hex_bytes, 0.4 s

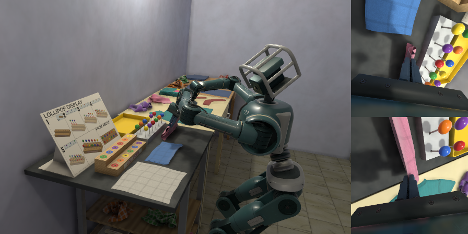R 72 563 1680, -37 92 11, -88 -38 28, 2. L 11 563 1490, -36 92 12, -88 -38 27, 2. Base. Camera 659, 2 33 94, 100 -7 0

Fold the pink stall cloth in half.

7FB6A886F7318047FBFFF8026A08647467F6804FFF800800800
